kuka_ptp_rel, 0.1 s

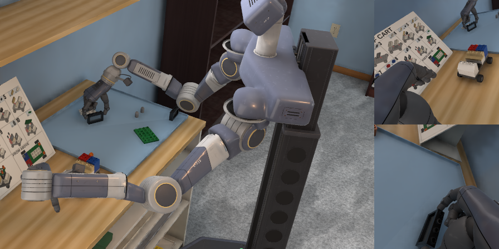R joints 38 44 -31 69 49 -81 -45, 589 -286 39, 1 1 -100, 77 63 1, 44, tips 15 6 122, 15 86 122, 7 44 74, -10 40 66, -21 39 60. L joints 42 73 -38 33 90 -101 -67, 583 336 170, -11 -34 -94, -50 83 -24, 96, tips 15 12 123, 21 -106 124, 4 -106 125, -13 -107 122, -28 -104 102. Torso joints 488. Base. Camera 258 1388 1098, -1 -85 -53, -99 -5 11

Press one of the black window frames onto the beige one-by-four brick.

R: GRIP(38.9)
R: SET_thumb({thumb_x 0.1, thumb_y 2.1, thumb_z -3.0})
R: SET_index({index_x 0.0, index_y -1.7, index_z -3.0})
